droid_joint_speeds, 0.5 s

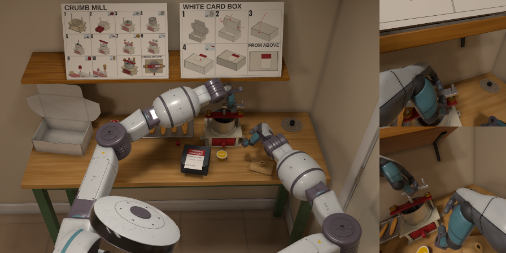R joints 137 49 -104 91 78 -31 83, 943 -153 966, 17 69 -71, 97 -25 -1, 22, tips 24 29 134, 25 88 135, 9 55 93. L joints 134 14 -85 60 62 -66 80, 1043 -62 1042, 18 -36 -91, -93 -36 -4, 7, tips 24 -38 133, 27 -75 136, 9 -56 79. Torso joints 281. Base. Camera -400 -335 2303, 69 23 -69, 32 -95 1

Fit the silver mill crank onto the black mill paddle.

[0.00, 0.00, 0.00, 0.00, 0.00, 0.00, 0.00, 0.81, 0.000, 0.000, 0.000, 0.000, 0.000, 0.000, 0.000, 0.000, 0.000, -0.02, 0.04, -0.01, 0.08, -0.10, 0.03, 0.14, 1.00, 0.000, 0.000, 0.000, 0.000, 0.000, 0.000, 0.000, 0.000, 0.000, 0.000, 0.000, 0.000, 0.000]
